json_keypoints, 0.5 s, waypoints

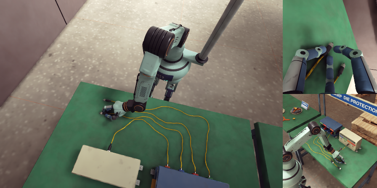R 519 -238 25, 32 -77 -55, -72 -58 38, 22, tips 0 -19 146, 17 9 147, -16 9 146. Base. Camera 755 68 867, -46 -16 -87, -39 92 4
{"arm": {"points": [480.2, -146.0, 91.8, 533.9, -225.9, 17.2, 503.5, -250.3, 33.3], "thumb": [0.0, -19.1, 146.3], "index": [16.8, 9.4, 146.8], "middle": [-16.4, 9.5, 146.4]}, "base": [0.0, 0.0, 0.000]}

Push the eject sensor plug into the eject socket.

{"arm": {"points": [480.5, -146.9, 83.0, 534.3, -226.7, 8.4, 503.9, -251.2, 24.5], "thumb": [0.0, -19.2, 146.3], "index": [16.0, 9.2, 146.1], "middle": [-17.7, 9.3, 146.9]}}
